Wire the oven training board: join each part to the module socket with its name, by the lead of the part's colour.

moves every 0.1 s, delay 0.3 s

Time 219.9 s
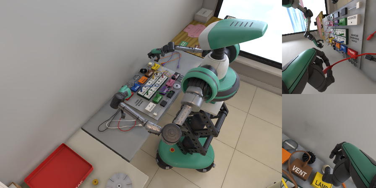C548 R530743563478597508414477546015t517526606i517568608m507544574r490540566l478539559e643720561 L470714445453556568416495446001t518465606i520442608m506455563r489457556l478458551e539696357

R499501502510486510500 L498443491508492506500e501502500
R498500503511486510500 L498443491508492505500e499499500
R498501503511486510500 L499443490507491505500e498497500
R499500503512486509500 L500442490507491505500e497494499
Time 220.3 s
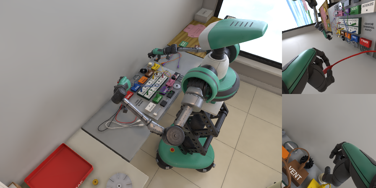C548 R528743564460590517412457521015t517526606i517568608m507544574r490540566l478539559e653717562 L469688441441543568423496436001t518465606i520442608m506455563r489457556l478458551e541698356

R500500504512486508500 L501442490506491506500e496491499
R500501504513486508500 L501443489506491506500e495488499
R501501505513487508500 L502443489505490506500e495485498
R503502505513487507500 L502444488505490506500
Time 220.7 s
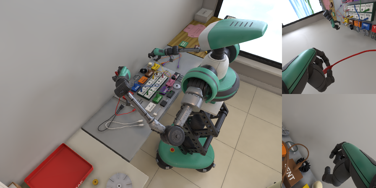C548 R527743566446581522416445496015t517526606i517568608m507544574r490540566l478539559e658713564 L468664436430533564432498427001t518465606i520442608m506455563r489457556l478458551e540696356

R504501505513487506500 L503443488505490506500
R505501507514486506500 L503442487505489507500
R507502507514486505500 L503443487504488507500
R508502507514486505500 L504444487504486508500
